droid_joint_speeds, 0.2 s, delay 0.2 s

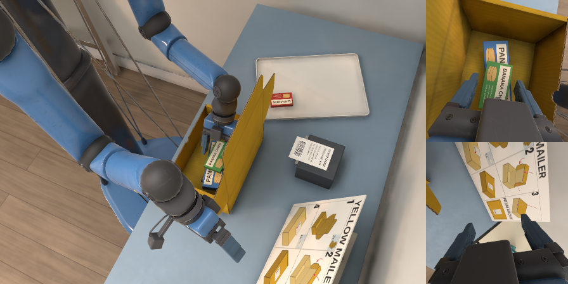R joints 12 14 117 0 -100 -87, 572 -319 298, 51 -10 -85, 82 -23 52, 94. L joints -24 1 94 25 -83 -66, 413 -35 76, 1 -46 -89, -100 -2 0, 74. Torso joints 845. Base. Camera 711 -477 1123, -27 40 -88, 90 42 -10

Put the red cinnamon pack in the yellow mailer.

[0.01, 0.01, -0.02, 0.01, 0.01, -0.01, 0.00, 0.64, -0.25, 0.47, 0.27, -0.24, -0.15, 0.17, 0.000, 0.000, 0.000, 0.00]
